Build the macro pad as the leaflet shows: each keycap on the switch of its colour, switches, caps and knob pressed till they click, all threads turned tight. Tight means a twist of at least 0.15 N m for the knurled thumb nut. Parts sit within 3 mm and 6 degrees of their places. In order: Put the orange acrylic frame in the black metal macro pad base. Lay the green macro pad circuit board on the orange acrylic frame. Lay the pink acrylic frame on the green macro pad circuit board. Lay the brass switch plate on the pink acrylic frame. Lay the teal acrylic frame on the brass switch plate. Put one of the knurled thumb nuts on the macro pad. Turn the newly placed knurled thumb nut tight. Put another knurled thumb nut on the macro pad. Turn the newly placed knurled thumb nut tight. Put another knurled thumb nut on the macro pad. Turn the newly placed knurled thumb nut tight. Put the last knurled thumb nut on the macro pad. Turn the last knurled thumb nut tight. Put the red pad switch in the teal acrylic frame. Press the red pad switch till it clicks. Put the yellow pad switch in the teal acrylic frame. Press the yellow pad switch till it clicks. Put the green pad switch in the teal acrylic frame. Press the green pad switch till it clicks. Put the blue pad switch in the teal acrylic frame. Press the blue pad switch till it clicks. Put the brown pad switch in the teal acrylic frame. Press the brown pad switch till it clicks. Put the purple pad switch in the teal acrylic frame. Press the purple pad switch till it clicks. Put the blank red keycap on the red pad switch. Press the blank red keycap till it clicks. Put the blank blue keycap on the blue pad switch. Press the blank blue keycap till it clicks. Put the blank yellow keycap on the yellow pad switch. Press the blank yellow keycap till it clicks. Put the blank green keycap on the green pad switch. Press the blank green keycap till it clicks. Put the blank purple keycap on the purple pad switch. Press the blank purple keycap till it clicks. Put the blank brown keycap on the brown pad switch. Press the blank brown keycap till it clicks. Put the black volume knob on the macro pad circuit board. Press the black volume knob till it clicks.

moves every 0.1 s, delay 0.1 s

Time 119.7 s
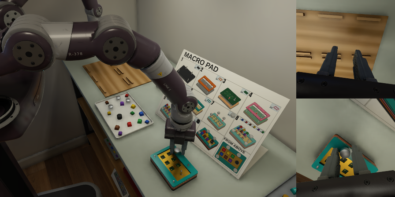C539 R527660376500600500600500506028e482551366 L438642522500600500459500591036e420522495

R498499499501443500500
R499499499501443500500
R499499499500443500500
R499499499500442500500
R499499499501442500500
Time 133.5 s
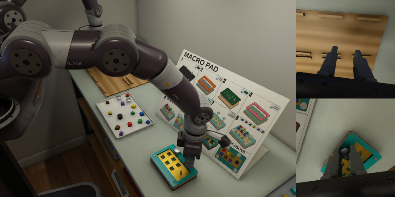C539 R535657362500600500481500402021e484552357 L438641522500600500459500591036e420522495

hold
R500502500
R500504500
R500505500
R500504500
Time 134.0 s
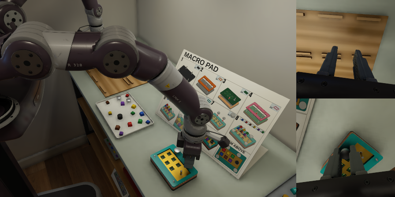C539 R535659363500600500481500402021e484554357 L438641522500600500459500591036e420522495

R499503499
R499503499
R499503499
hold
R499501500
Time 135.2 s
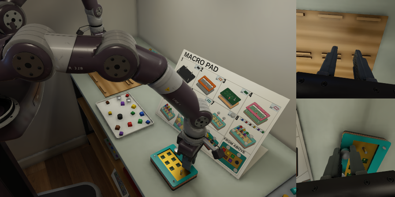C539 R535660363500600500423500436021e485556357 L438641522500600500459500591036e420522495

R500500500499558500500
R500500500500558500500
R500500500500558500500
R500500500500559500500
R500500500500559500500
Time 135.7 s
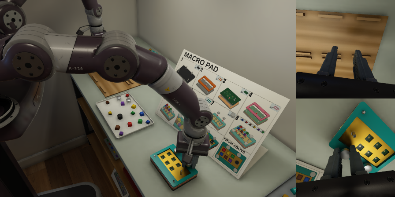C539 R535660363500600500407500538021e485556357 L438641522500600500459500591036e420522495

R500500500499559500500
R500500500499558500500
R500500499500559500500
R500500499500559499500
R500500499499559499500
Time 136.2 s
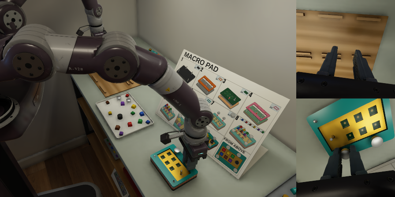C539 R535660363500600500492500600021e484556357 L438641522500600500459500591036e420522495

R500500499500558500500
R500500499500558500500
R500500499499559500500
R500500499499559500500
R500500499500559499500
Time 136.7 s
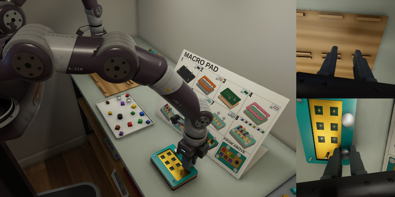C539 R535660362499600500585501553021e484557357 L438641522500600500459500591036e420522495

R500500499500559499500
R499500499499559500500
R499500499499558500500
R499500500499558500500
R499500500500558499500
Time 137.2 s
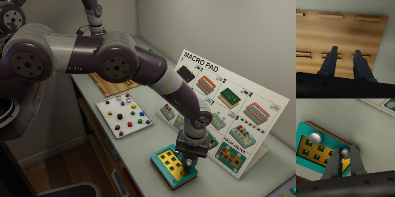C539 R535660362500600500586500449021e484556357 L438641522500600500459500591036e420522495

R499500500500554499500
R500500500500534500500
hold
hold
R500499499500500500500
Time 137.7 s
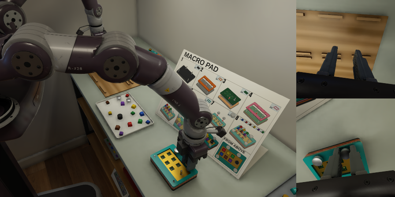C539 R535661363500600500539500408021e484556357 L438641522500600500459500591036e420522495

hold
hold
R500499500500475500510
R501499500500451500507
R500499500501442500500
R499499499501441500500
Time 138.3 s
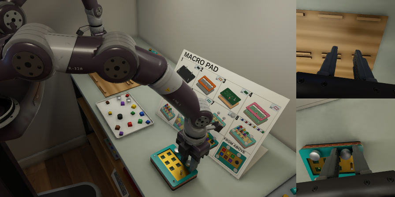C539 R535661363500600500576500435028e484557357 L438641522500600500459500591036e420522495

R499498499501442500500
R499499499501442500500
R499499499501442500500
R499499499501442500500
R499499500501443500500
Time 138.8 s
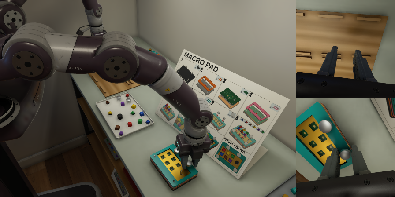C539 R535660363500600500592500538028e484556357 L438641522500600500459500591036e420522495

R499499499501442500500
R499498499501442500500
R499498499500442500500
R499499499500442500500
R499499500501443500500
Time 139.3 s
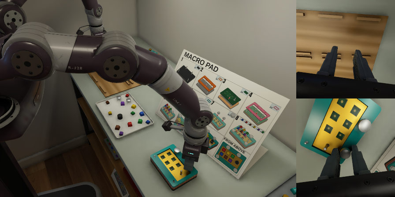C539 R535660363500600500508500600028e484556357 L438641522500600500459500591036e420522495

R499499500501443500500e503498500 Le501502500
R499499499501442500500
R499499499500442500500
R499498499500442500500
R499498499501442500500
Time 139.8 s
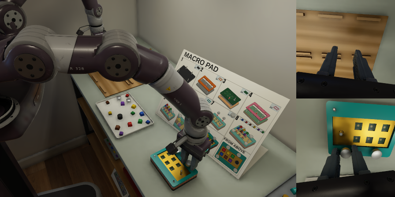C539 R536660363500600500415500553028e485555357 L438641522500600500459500591036e420522495

R499499499501442500500
R499499499501442500500
R499499499501442500500
R499499499501442499500
R499499500501443499500
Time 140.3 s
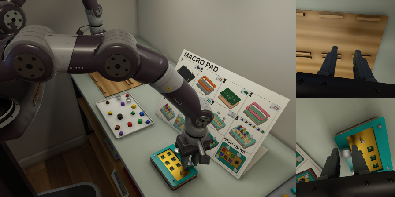C539 R535660363499600500414500449028e485555357 L438641522500600500459500591036e420522495

R499498500500442500500
R499498499500446500500
R499499499501466500500
hold
hold
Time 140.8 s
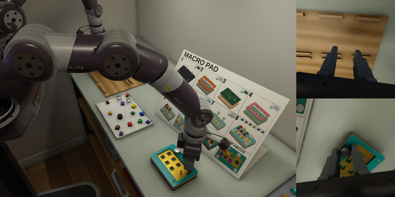C539 R535659363500600500481500402028e485555357 L438641522500600500459500591036e420522495

R499499499500500499500
hold
R499499500500500500500
hold
R500499499
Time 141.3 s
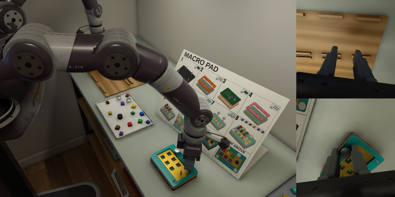C539 R535659363500600500481500402028e485555357 L438641522500600500459500591036e420522495

hold
R499499499500504500489
R499499499500525500500
R499499499500546500500
R499499499499556500500
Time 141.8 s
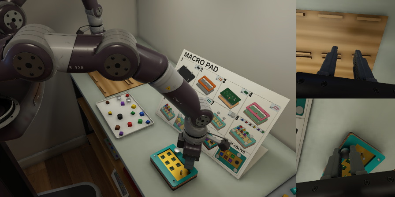C539 R535659363500600500457500410021e485555357 L438641522500600500459500591036e420522495

R499499499499558500500
R499499499499558500500
R499499499499558500500
R499499500499558500500
R499499500500558500500
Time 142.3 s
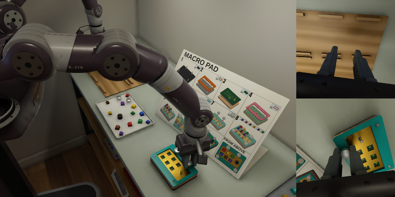C539 R535659362500600500400500496021e485555357 L438641522500600500459500591036e420522495

R500499500500558500500
R500499500500558500500
R500499499499558500500
R500499499499558499500
R500499499499558499500
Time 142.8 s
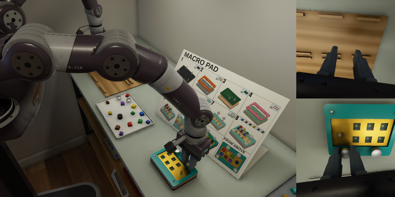C539 R535659363499600500451500587021e484555357 L438641522500600500459500591036e420522495

R501499499500558499500
R501499499500558500500
R501499499499557500500
R501499498499558499500
R501499498499558499500
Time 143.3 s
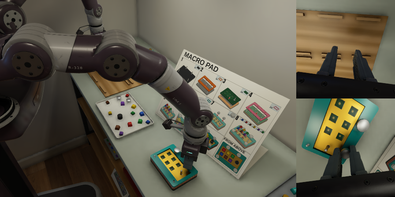C539 R535659363499600500555500584021e484555357 L438641522500600500459500591036e420522495

R500499498499558499500
R500499498499558500500
R500499498500558500500
R500499498499558499500
R500499498499558500500
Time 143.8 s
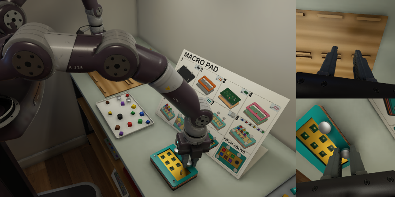C539 R535660363500600500599500490021e484555357 L438642522500600500459500591036e420522495

R500499498499557500500
R499499498499558499500
R499499498499554499500
R499499498500534500500
R499499498500512500500
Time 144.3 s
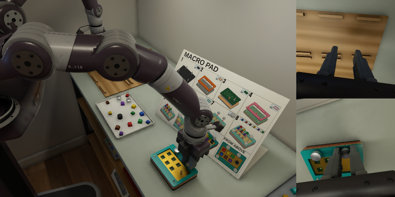C539 R535660363500600500543500410021e484555357 L438641522500600500459500591036e420522495

hold
hold
R499499499500475500510
R499499499500451500507
R499499499500442500500
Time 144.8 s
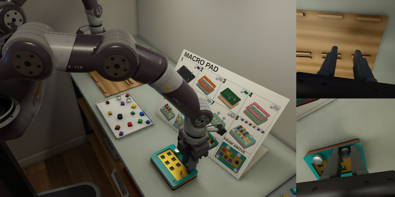C539 R535659363500600500560500420031e484555357 L438641522500600500459500591036e420522495

R499499499501442500500
R499499500501442500500
R499499499501442500500
R499499499501442500500
R499499499501442500500
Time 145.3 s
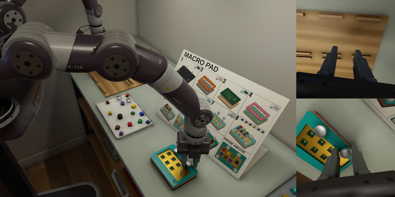C539 R535659363500600500599500517028e484555357 L438641522500600500459500591036e420522495

R499499499500442500500
R499499499500442500500
R499499500501442500500
R499499500501442500500
R499499499501442500500
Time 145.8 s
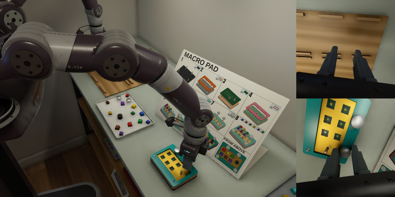C539 R535659363500600500530500595028e484555357 L438641522500600500459500591036e420522495

R499500499500442500500
R499500499500442500500
R499499499501442500500
R499499499501442500500
R499499499501443500500
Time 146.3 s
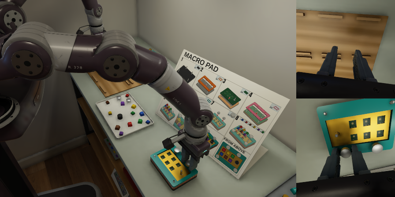C539 R535659363500600500429500570028e484556357 L438641522500600500459500591036e420522495

R499499500500442500500e503498501 Le501501499
R499499499500442499500
R499499499501442500500
R499499499501442500500
R499499499501442500500
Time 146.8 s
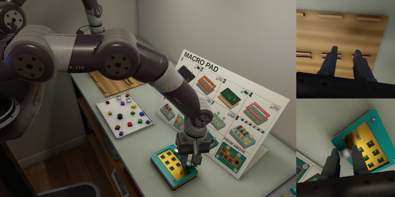C539 R536659363500600500405500469028e485555357 L438641522500600500459500591036e420522495

R499499499501442500500
R499500499501442500500
R499500500500447499500
R499499500500466499500
hold
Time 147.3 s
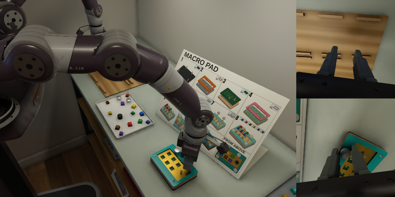C539 R535660363500600500477500403028e485555357 L438641522500600500459500591036e420522495

hold
hold
R499499499500524500489
R499499499500548500500
R499499499500557500500
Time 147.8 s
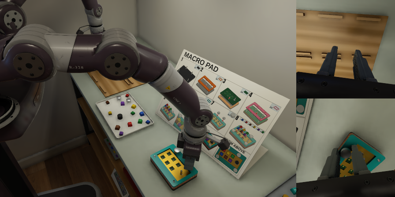C539 R535659363500600500458500409021e485555357 L438641522500600500459500591036e420522495

R499499499500559500500
R499499499499558500500
R499499499499558500500
R499499499499558500500
R500499499500557500500
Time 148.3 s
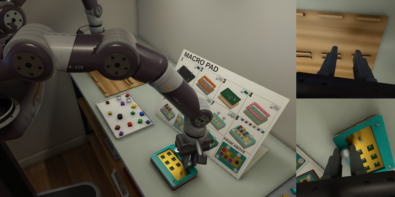C539 R535660363500600500400500496021e485555357 L438641522500600500459500591036e420522495

R500499499500558500500
R500499499500559500500
R500499499500558500500
R500499499499558500500
R500499499499558500500
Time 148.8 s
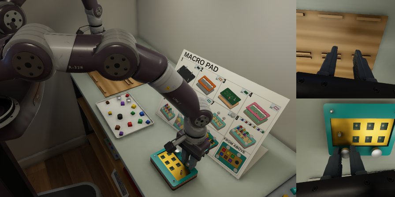C539 R535660363500600500450500587021e485555357 L438641522500600500459500591036e420522495

R500499499500558500500
R500499499500558500500
R500499499499558500500
R500499499499558500500
R500499499499558499500
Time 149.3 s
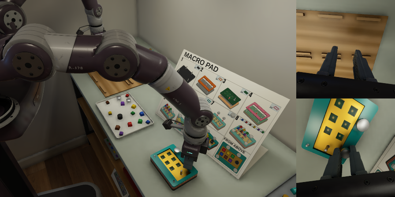C539 R535660363499600500554500584021e485555357 L438641522500600500459500591036e420522495

R500499499499558499500
R500499498499557500500
R500499498500558500500
R500499498499558500500
R500499498499558500500
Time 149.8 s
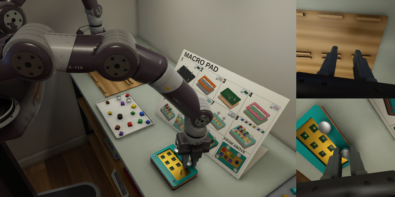C539 R535660363500600500599500490021e484555357 L438642522500600500459500591036e420522495

R500499498499558500500
R500499499499558500500
R500499499499554499500
R500499499499533499500
R499499499500512500500
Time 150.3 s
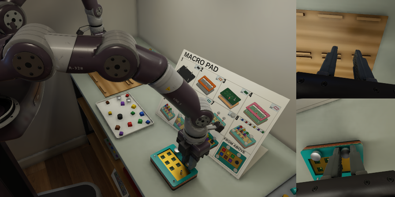C539 R535660363500600500543500410021e484555357 L438641522500600500459500591036e420522495

R499499499500502500500
hold
R499499498500496500510
R499499498500475500507
R499499499501453500500
